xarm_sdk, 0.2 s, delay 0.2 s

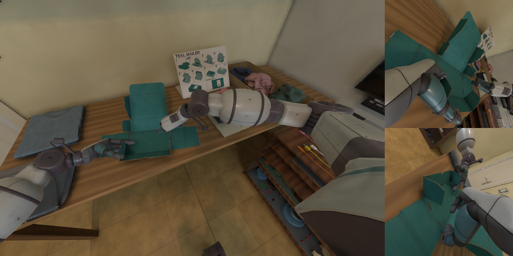R 673 -117 69, 50 -2 -87, 5 100 0, 22, tips 24 29 133, 25 87 135, 9 55 92. L 646 116 64, -43 -89 -16, -82 31 48, 76, tips 22 8 153, 21 -123 155, 8 -55 93. Base. Camera 217 -33 591, 59 -27 -76, -42 -91 0
right.set_servo_cartesian([672.6, -117.2, 68.6, 179.9, 30.0, 177.0])
right.set_gripper_position(156)
right.move_thumb(23.7, 28.5, 133.1)
right.move_index(25.1, 86.9, 135.1)
right.move_middle(8.7, 54.7, 92.5)
left.set_servo_cartesian([645.9, 116.4, 64.2, 108.0, -59.9, -41.5])
left.set_gripper_position(543)
left.move_thumb(21.7, 7.6, 153.3)
left.move_index(21.3, -122.9, 154.8)
left.move_middle(8.1, -54.7, 93.5)
base.move(0.0, 0.0, 0.0)

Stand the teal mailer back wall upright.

right.set_servo_cartesian([656.8, -62.4, 121.6, 179.8, 34.8, 176.9])
right.set_gripper_position(153)
right.move_thumb(23.8, 29.6, 133.0)
right.move_index(25.1, 87.0, 135.1)
right.move_middle(8.7, 54.8, 92.6)
left.set_servo_cartesian([647.1, 116.7, 63.0, 108.0, -59.8, -41.5])
left.set_gripper_position(544)
left.move_thumb(21.6, 7.4, 153.3)
left.move_index(21.4, -122.9, 154.9)
left.move_middle(7.9, -54.4, 93.1)
base.move(-0.1, -0.1, 0.0)
